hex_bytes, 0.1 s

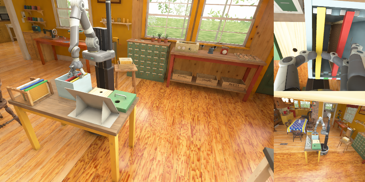R -568 633 1369, 0 100 0, -94 0 34, 12, tips 0 -19 159, 30 108 170, 0 16 161, -30 95 176. Base. Camera 844, 2 49 87, 100 -4 0

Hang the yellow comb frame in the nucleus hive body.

800800800800800800EF58007CD81980080080080084081A800800800800800800
